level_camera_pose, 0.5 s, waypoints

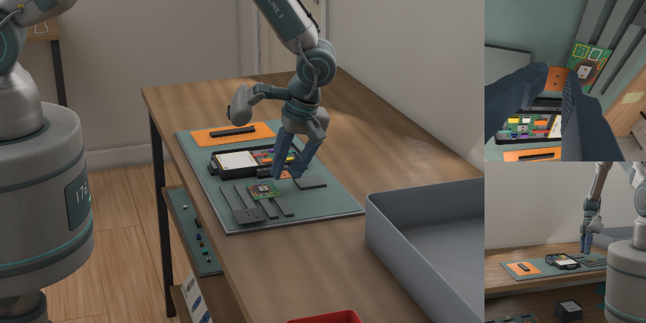R 51 652 1494, -29 95 14, -94 -25 -24, 22. Base. Camera 706, -1 39 92, 100 4 0
R513663624471595514406475476022 B500500500

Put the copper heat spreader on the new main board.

R512663650471595515406475476020
